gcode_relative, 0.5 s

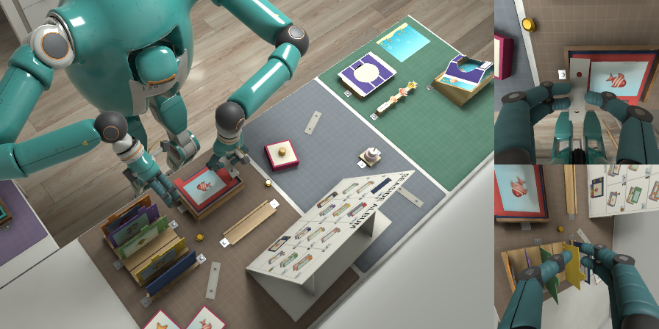R 467 -208 998, 60 15 -79, 79 1 61, 12, tips 0 -15 146, 12 14 146, -12 13 146. L 432 7 890, -1 -1 -100, -6 -100 1, 18, tips 0 19 130, 12 -15 131, -12 -15 131. Base. Camera 916 -420 2016, -34 36 -87, 65 76 6

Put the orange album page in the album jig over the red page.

T1 G91 G1 X0.0 Y0.0 Z0.0 A0.0 B0.0 C0.0 S12.4
T2 G91 G1 X1.3 Y-2.8 Z-0.6 A0.1 B0.0 C2.6 S2.6
